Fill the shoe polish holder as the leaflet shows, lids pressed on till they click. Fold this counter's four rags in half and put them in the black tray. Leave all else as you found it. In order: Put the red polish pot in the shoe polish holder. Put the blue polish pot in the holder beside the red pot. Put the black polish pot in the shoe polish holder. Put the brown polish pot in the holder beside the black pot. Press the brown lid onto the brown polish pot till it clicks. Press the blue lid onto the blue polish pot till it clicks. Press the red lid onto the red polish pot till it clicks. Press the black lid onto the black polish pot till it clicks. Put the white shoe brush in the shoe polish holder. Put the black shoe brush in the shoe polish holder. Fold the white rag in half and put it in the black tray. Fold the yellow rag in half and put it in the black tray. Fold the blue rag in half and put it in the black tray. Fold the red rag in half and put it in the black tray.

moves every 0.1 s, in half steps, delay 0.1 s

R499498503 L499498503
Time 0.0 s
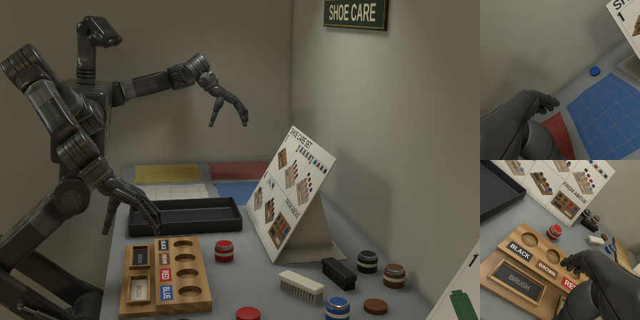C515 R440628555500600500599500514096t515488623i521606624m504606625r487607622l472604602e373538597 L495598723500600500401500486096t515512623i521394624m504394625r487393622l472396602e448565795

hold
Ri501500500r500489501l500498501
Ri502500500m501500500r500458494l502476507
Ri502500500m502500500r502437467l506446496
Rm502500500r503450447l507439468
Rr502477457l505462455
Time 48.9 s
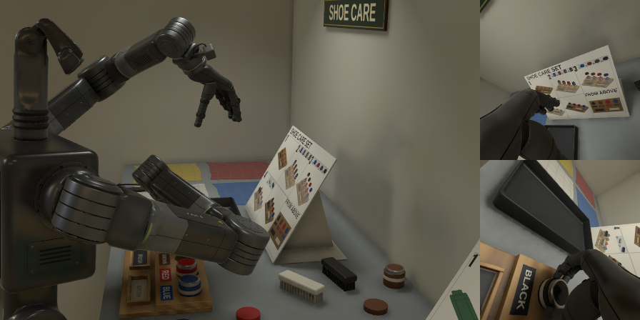C515 R467644583525597495521500598042t516515625i524573625m506573626r490543556l478542551e503617506 L491568581500600500422500438096t515512623i521394624m504394625r487393622l472396602e414546612

Rt500499500i500502500m500502500
Rt500498500i500503500m500502500
Rt500494500i500508500m500508500r500498503l501498502
R499498498t500490500i500513500m500513500r500497504l500499502
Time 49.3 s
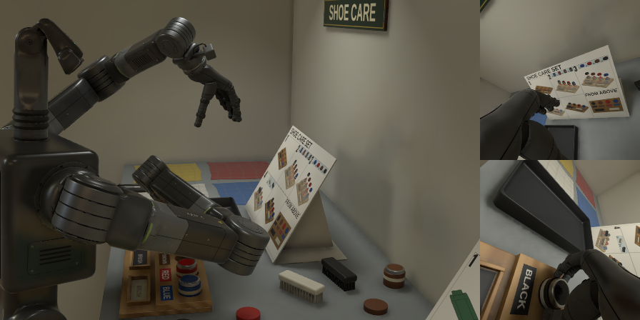C515 R467644582525597494521500598047t516513625i524576625m506575626r490543556l478542551e503617506 L491568581500600500422500438096t515512623i521394624m504394625r487393622l472396602e414547612

Rt499493500i499509500r500498507l500499504
Rl500499503
Rr500499503l501498505
Rr500500502
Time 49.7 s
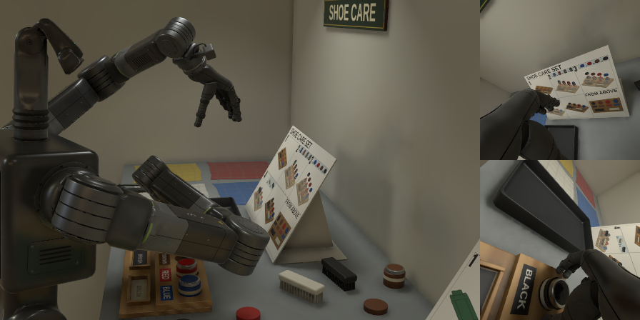C515 R467644582525597494521500598067t515506625i524587625m506588626r490540563l478540555e503617506 L491568581500600500422500438096t515512623i521394624m504394625r487393622l472396602e414546612

Rt500501500r500500502l501499503
Rr500500502
Rr500500502l500500501
Rl500500501
hold
R499496498
R499486498
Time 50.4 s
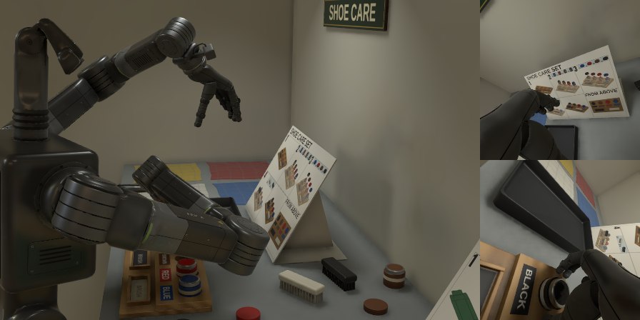C515 R467644582525597494521500598066t515506625i523587625m506588626r490540566l479539560e503617506 L491568581500600500422500438096t515512623i521394624m504394625r487393622l472396602e414546612

R499470498
R499444498
R504428495e514450513
R520432483e527448495
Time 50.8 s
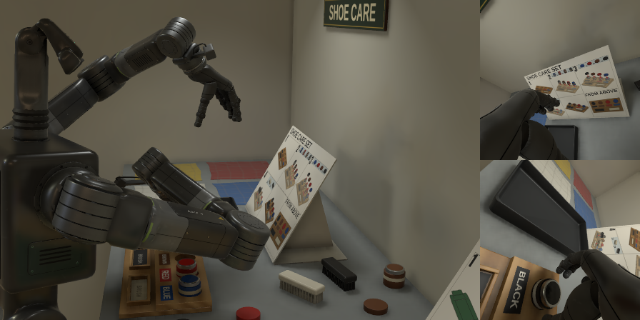C515 R467637582525597495521500598066t515506625i523587625m506588626r490540566l479539560e504615508 L491568581500600500422500438096t515512623i521394624m504394625r487393622l472396602e414546612

R540452468e535464468
R560476451e540488439
R573488444
R581496438
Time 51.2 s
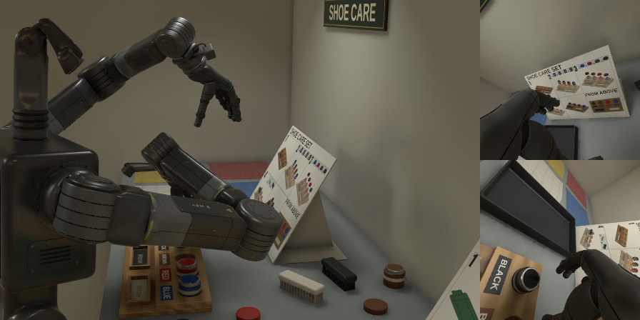C515 R476629576525597495521500598066t515506625i523587625m506588626r490540566l479539560e510608503 L491568581500600500422500438096t515512623i521394624m504394625r487393622l472396602e414546612

R581498438
R579498439
R577498440
R577498440
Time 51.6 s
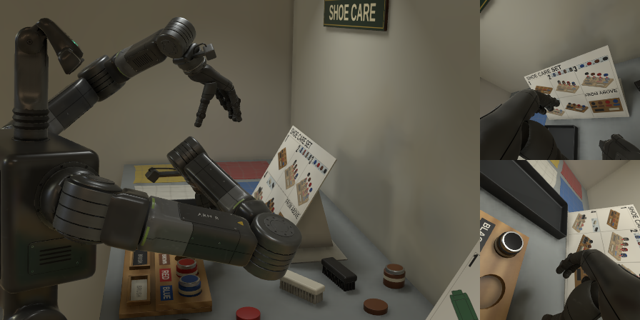C515 R492629564525597495521500598066t515506625i523587625m506588626r490540566l479539560e517608484 L491568580500600500422500438096t515512623i521394624m504394625r487393622l472396602e414546612

R579498439
R577498440
R578498442e505484401
R576498443
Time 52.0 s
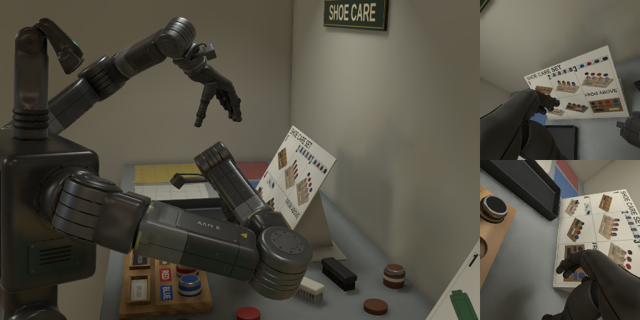C515 R507629552525597495521500598066t515506625i523587625m506588626r490540566l479539560e519607465 L491568580500600500422500438096t515512623i521394624m504394625r487393622l472396602e414546612

R580498445
R584498457500494496500
R588498470500490491500
R590498478499486489500
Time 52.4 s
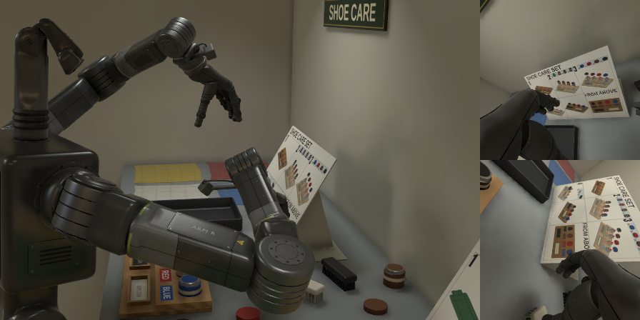C515 R523629543527596495519499598066t515506625i523587625m506588626r490540566l479539560e518604448 L491568580500600500422500438096t515512623i521394624m504394625r487393622l472396602e414546612

R592498482499486489500
R593498484499486489500
R594498485499486489500
R594498485499486489500
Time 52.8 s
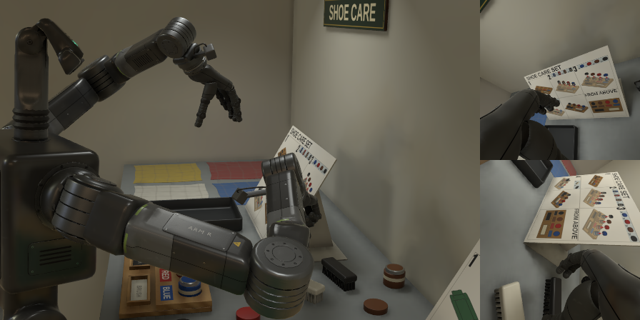C515 R542629539534594497509500600066t515506625i523587625m506588626r490540566l479539560e517602442 L491568580500600500422500438096t515512623i521394624m504394625r487393622l472396602e414546612

R594498485499486489500
R593502488499488489500
R591508493499490489500
R590516501500492491500
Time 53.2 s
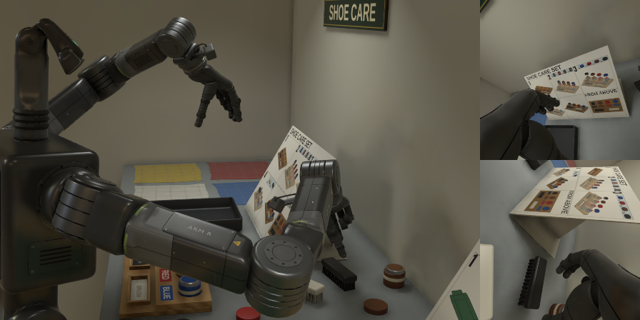C515 R561630536540592500501500600066t515506625i523587625m506588626r490540566l479539560e517601441 L491568580500600500422500438096t515512623i521394624m504394625r487393622l472396602e414546612

R590520505501494493500
R590520508501494493500
R582518507501496493500
R564514505500496496500
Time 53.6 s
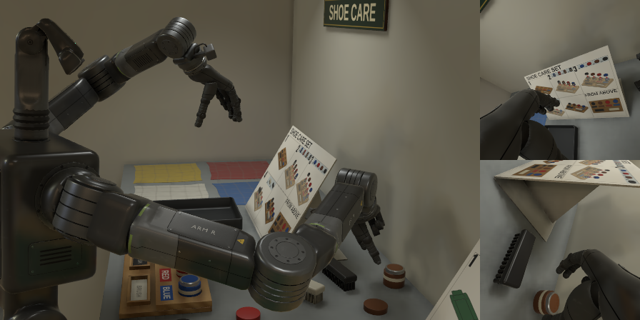C515 R581635537544590502496500600066t515506625i523587625m506588626r490540566l479539560e519603451 L491568580500600500422500438096t515512623i521394624m504394625r487393622l472396602e414546612

R542510503500498496500
R519502502
Re501494502
hold
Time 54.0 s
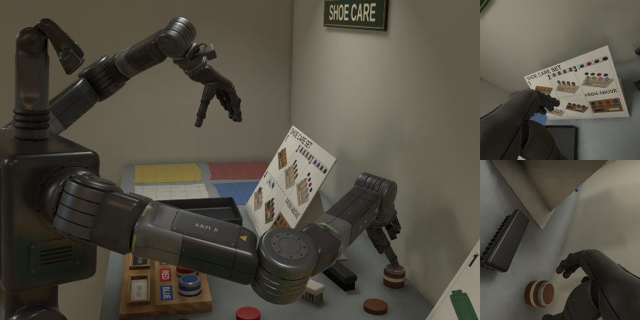C515 R587636538545589502495500600066t515506625i523587625m506588626r490540566l479539560e520603455 L491568580500600500422500438096t515512623i521394624m504394625r487393622l472396602e414546612

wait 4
R496496502
hold
hold
R498502501
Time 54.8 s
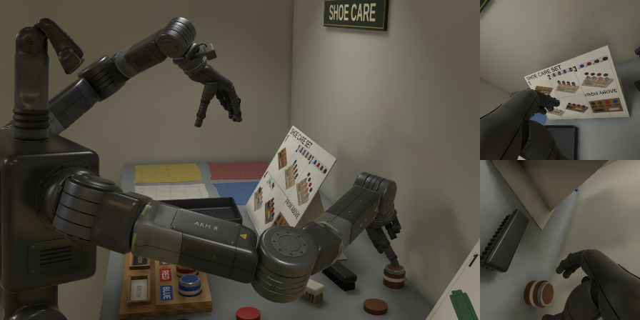C515 R587636538545589502495500600066t515506625i523587625m506588626r490540566l479539560e520602454 L491568580500600500422500438096t515512623i521394624m504394625r487393622l472396602e414546612

R499506503
R502516504
R505522504
R507528505
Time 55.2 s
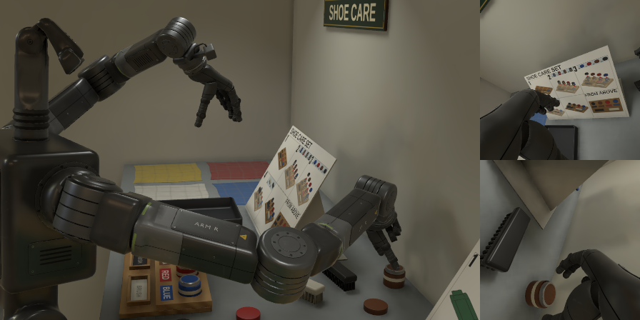C515 R588639538545589502495500600066t515506625i523587625m506588626r490540566l479539560e520604456 L491568580500600500422500438096t515512623i521394624m504394625r487393622l472396602e414546612

R509528504
R509528504
R506526503
R504518503
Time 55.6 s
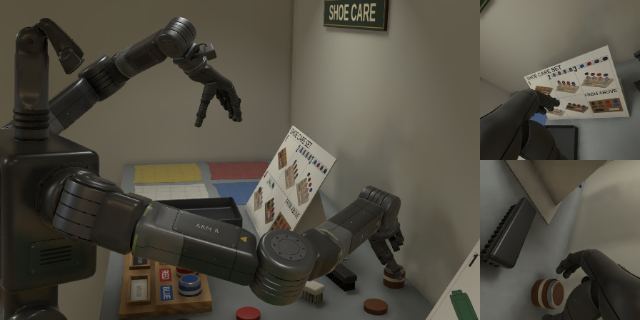C515 R590645539545589502495500600066t515506625i523587625m506588626r490540566l479539560e519605458 L491568580500600500422500438096t515512623i521394624m504394625r487393622l472396602e414546612

R503510501
R501502502
R498500501
hold
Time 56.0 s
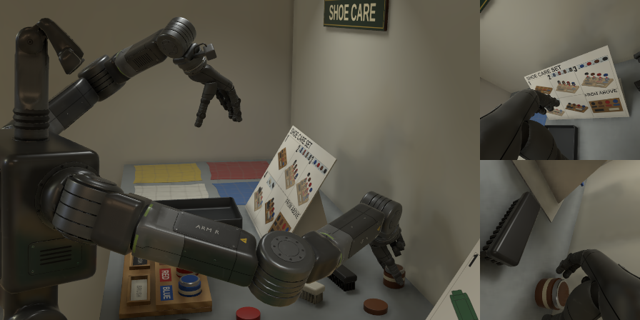C515 R591647539545589502495500600066t515506625i523587625m506588626r490540566l479539560e519607459 L491568580500600500422500438096t515512623i521394624m504394625r487393622l472396602e414546612

hold
Rt500504500i500495500m500495500
hold
Rt500504500i500495500m500495500
Rt500504500i500495500m500494500
Ri500495500
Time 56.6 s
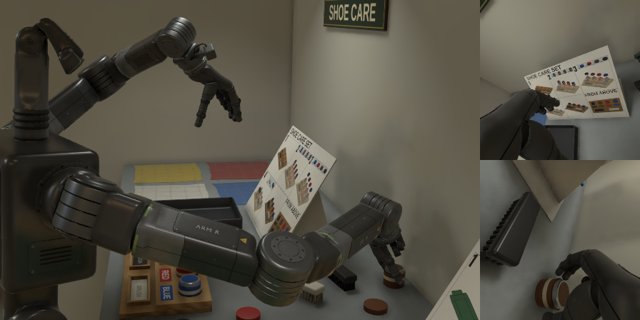C515 R591647539545589502495500600058t515510625i523582625m506583626r490540566l479539560e519607459 L491568580500600500422500438096t515512623i521394624m504394625r487393622l472396602e414546612

Rt500504500i500495500m500494500
Rt500504500i500495500m500494500
Rt500504500i500495500m500494500
Rt500504500i500495500m500494500
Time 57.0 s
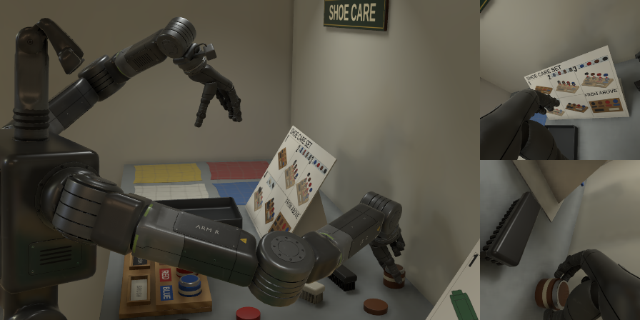C515 R591647539545589502495500600047t515514625i523576625m506576626r490540566l479539560e519607459 L491568580500600500422500438096t515512623i521394624m504394625r487393622l472396602e414546612

Rt500500499i500495500m500500499
Rt500507499i500497499m500496498
Rt501522496i499492498m500490496r500500497l500501498
Rt503535491i498486496m499483495l501500497
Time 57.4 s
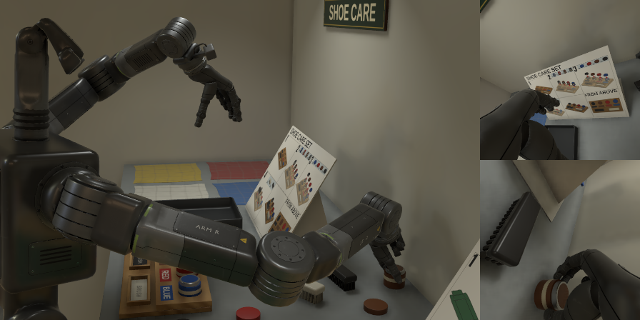C515 R591647539545589502495500600044t515514624i524572626m506574625r490540566l479539560e519607459 L491568580500600500422500438096t515512623i521394624m504394625r487393622l472396602e414546612

Rt503538489i498483496m499482494r500500497l501500497
Ri498481495m499480493r500500497l501501497
Rr500500497l501500498
Rr500500497l500500498
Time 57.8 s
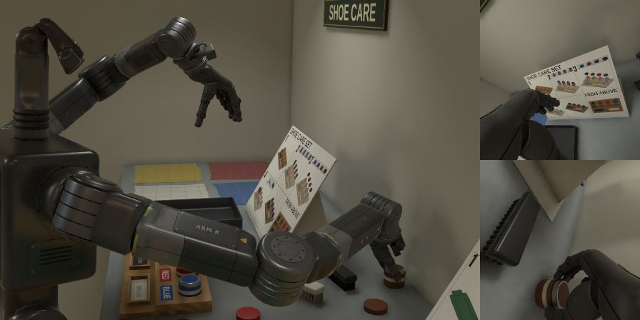C515 R591647539545589502495500600040t515517624i523572625m505573625r490540563l479539556e519607459 L491568580500600500422500438096t515512623i521394624m504394625r487393622l472396602e414546612

Rt503538488r500500497l500500498
hold
R496494500r500501497l500501498
R493484499
R489470497
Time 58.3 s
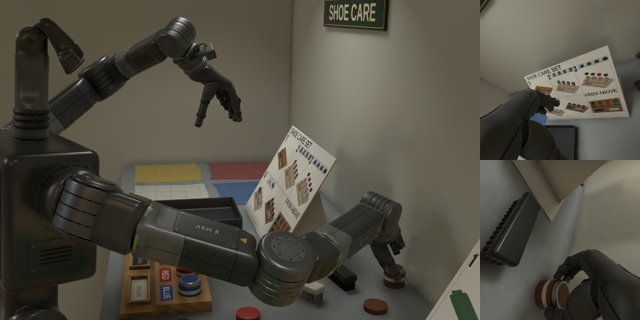C515 R591647539545589502495500600040t515517624i523571625m505572625r490540558l479540553e519607459 L491568580500600500422500438096t515512623i521394624m504394625r487393622l472396602e414546612

R482444496r500501499l500501499
R470424495
R450426494
R431446493m501481494r499501499l500501499
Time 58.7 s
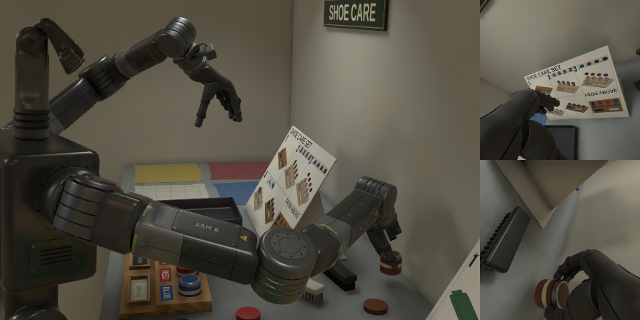C515 R587637538546589502495500600040t515517624i523571625m505572625r490541557l478541551e520604456 L491568580500600500422500438096t515512623i521394624m504394625r487393622l472396602e414546612

R411470494e492490446
R402484494
R395492493
R396494495
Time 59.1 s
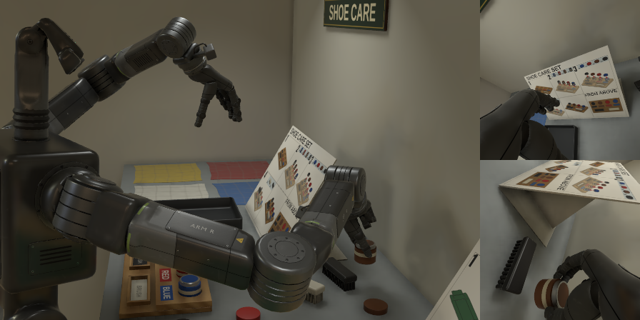C515 R571631537546589502495500600040t515517624i524571625m507572626r490542556l478542551e518601446 L491568580500600500422500438096t515512623i521394624m504394625r487393622l472396602e414546612

R396494500
R396496504
R395496511
R397496515
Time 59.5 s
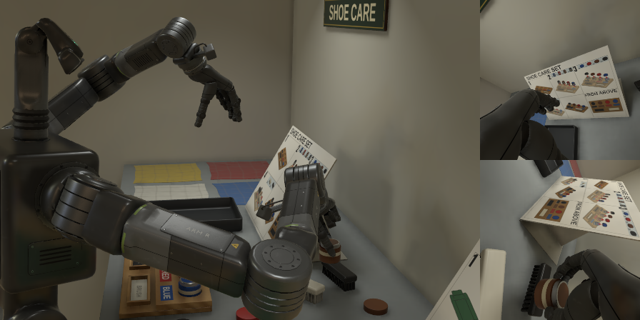C515 R551631537546589503495500600040t515517624i524571625m507572626r490542556l478542551e516602439 L491568580500600500422500438096t515512623i521394624m504394625r487393622l472396602e414546612

R396496517
R396496517
R399498518
R400498520e508508534
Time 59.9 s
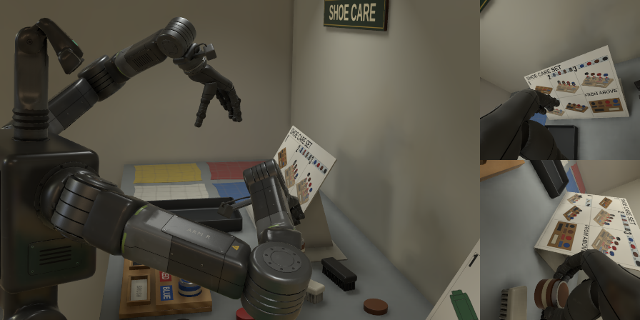C515 R529630541546589502495500600040t515517624i524571625m507572626r490542556l478542551e516604441 L491568580500600500422500438096t515512623i521394624m504394625r487393622l472396602e414546612

R398498525
R400496529
R400496533
R404494536
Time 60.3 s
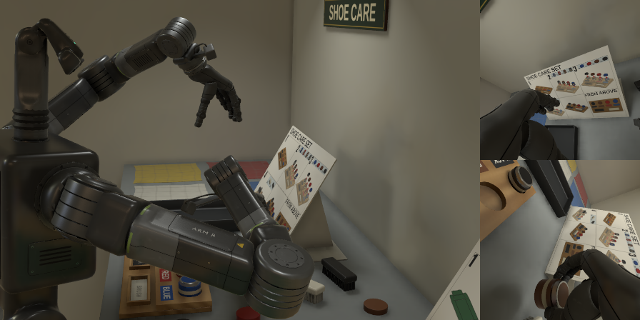C515 R512631546546589502495500600040t515517624i524571625m507572626r490542556l478542551e518606448 L491568580500600500422500438096t515512623i521394624m504394625r487393622l472396602e414546612

R402496537
R402496537
R402496537
R402496537
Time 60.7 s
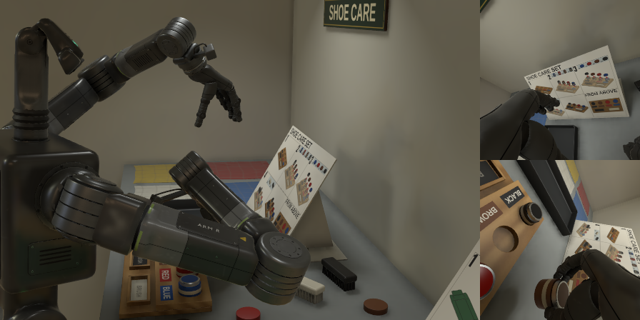C515 R494630553545589502495500600040t515517624i524571625m507572626r490542556l478542551e518610466 L491568580500600500422500438096t515512623i521394624m504394625r487393622l472396602e414546612

R402496537
R407500534e473506604
R422520524
R442540514
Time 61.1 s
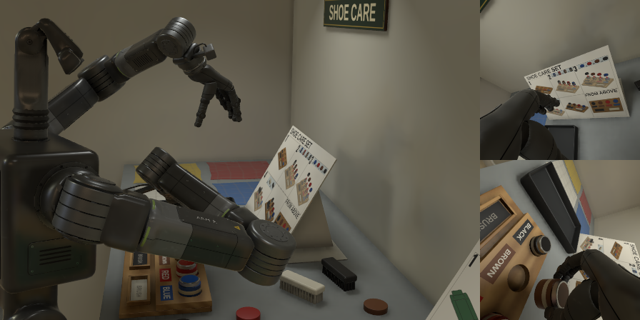C515 R476630560546589502495500600040t515517624i524571625m507572626r490542556l478542551e514612487 L491568580500600500422500438096t515512623i521394624m504394625r487393622l472396602e414546612

R464546505
R480536501
R492520497
hold
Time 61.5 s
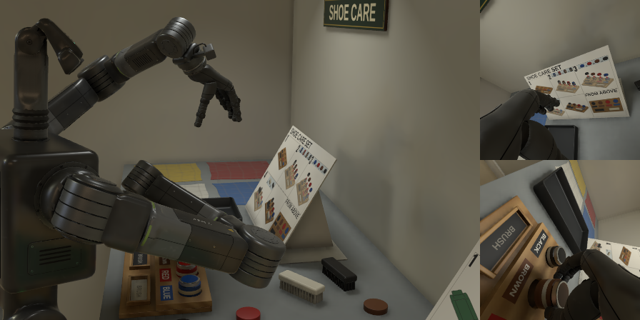C515 R469638561546589502495500600040t515517624i524571625m507572626r490542556l478542551e510617493 L491568580500600500422500438096t515512623i521394624m504394625r487393622l472396602e414546612

hold
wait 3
R501498497
hold
hold
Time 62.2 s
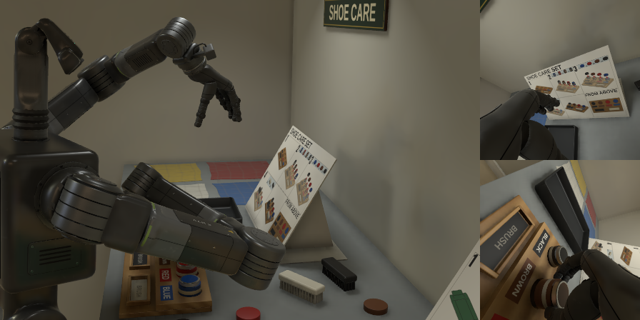C515 R469639561545589502495500600040t515517624i524571625m507572626r490542556l478542551e510618493 L491568580500600500422500438096t515512623i521394624m504394625r487393622l472396602e414546612

hold
R499500498
R500502500
R500508500
R498510501
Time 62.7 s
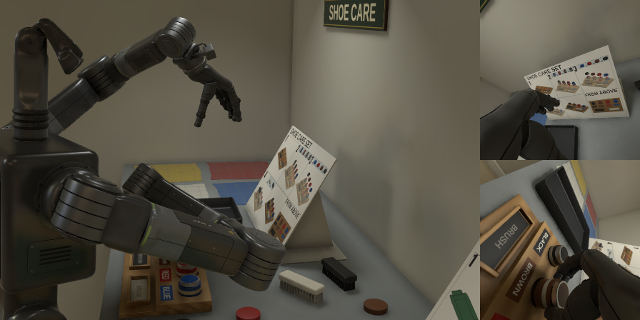C515 R470639561545589502495500600040t515517624i524571625m507572626r490542556l478542551e510618492 L491568580500600500422500438096t515512623i521394624m504394625r487393622l472396602e414546612

R498514501
R498514501
R499514498
R499510498
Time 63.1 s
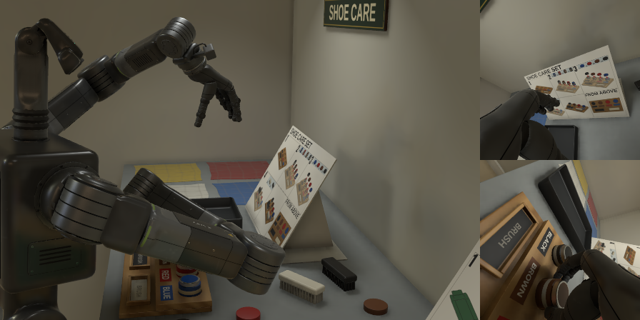C515 R470643562545589502495500600040t515517624i524571625m507572626r490542556l478542551e510619491 L491568580500600500422500438096t515512623i521394624m504394625r487393622l472396602e414546612

R497508499
R497506499
hold
hold
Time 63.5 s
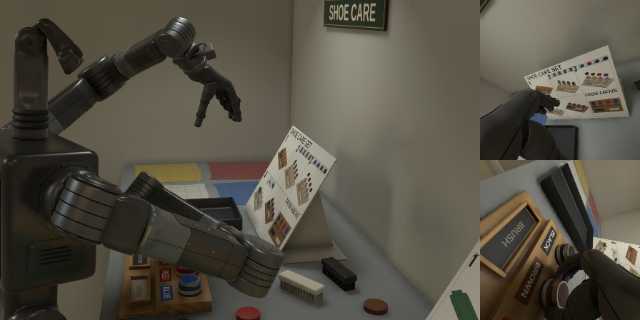C515 R470644562546589502495500600040t515517624i524571625m507572626r490542556l478542551e510620490 L491568580500600500422500438096t515512623i521394624m504394625r487393622l472396602e414546612

Rt503529493i498486497m499485495r500501500
Rt501510499i499495499m500495499
Rt500499500i500501500m500501500r500499500
Rt500499500i500501500r500499500
Rt500499500i500502500m500502500
Rt500499500i500502500m500502500
Rt500496500i500506500m500506500r500500501l500499501
